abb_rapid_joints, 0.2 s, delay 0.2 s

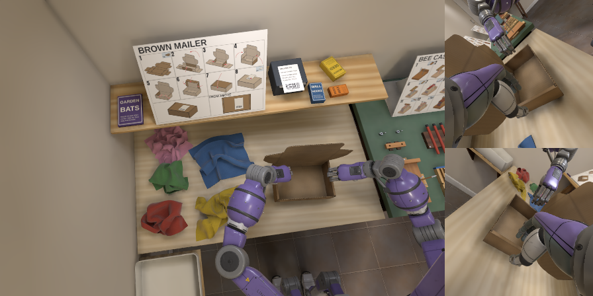R joints 74 28 -32 89 71 -87 -49, 548 -101 111, 8 -2 -100, 12 99 -1, 44, tips 15 17 124, 21 76 126, 4 77 125, -13 76 122. L joints 99 45 -72 79 104 -66 -65, 578 161 121, 14 1 -99, -3 100 0, 44, tips 15 -17 124, 20 -77 125, 4 -76 125, -13 -77 122. Torso joints 390. Base. Camera 376 407 1216, 32 -3 -95, -13 -99 -1
T_ROB_R: MoveAbsJ [74.1,27.6,-32.3,89.1,71.4,-86.9,-49.2], vmax, fine, tool0;
T_ROB_R: g_MoveTo 44.3;
T_ROB_R: Set_thumb [15.3,17.2,124.3];
T_ROB_R: Set_index [20.9,76.4,125.5];
T_ROB_R: Set_middle [3.8,76.7,125.4];
T_ROB_R: Set_ring [-13.0,76.3,121.7];
T_ROB_L: MoveAbsJ [99.5,44.6,-71.8,78.8,104.2,-65.8,-64.9], vmax, fine, tool0;
T_ROB_L: g_MoveTo 44.1;
T_ROB_L: Set_thumb [15.2,-17.5,124.3];
T_ROB_L: Set_index [20.4,-76.7,125.4];
T_ROB_L: Set_middle [4.2,-76.5,125.0];
T_ROB_L: Set_ring [-12.6,-76.6,121.6];
Set_torso [390.4];
Set_base [0.0,0.0,0.0];

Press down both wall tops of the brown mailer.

T_ROB_R: MoveAbsJ [73.5,27.3,-32.6,83.9,73.7,-87.4,-54.9], vmax, fine, tool0;
T_ROB_R: g_MoveTo 44.9;
T_ROB_R: Set_thumb [15.4,17.6,124.3];
T_ROB_R: Set_index [20.9,76.3,125.6];
T_ROB_R: Set_middle [3.8,76.8,125.5];
T_ROB_L: MoveAbsJ [99.5,44.6,-71.8,78.7,104.2,-65.8,-64.9], vmax, fine, tool0;
T_ROB_L: Set_thumb [15.3,-18.2,124.3];
T_ROB_L: Set_index [20.5,-76.8,125.3];
T_ROB_L: Set_ring [-12.6,-76.1,121.6];
Set_base [0.0,-0.1,0.0];
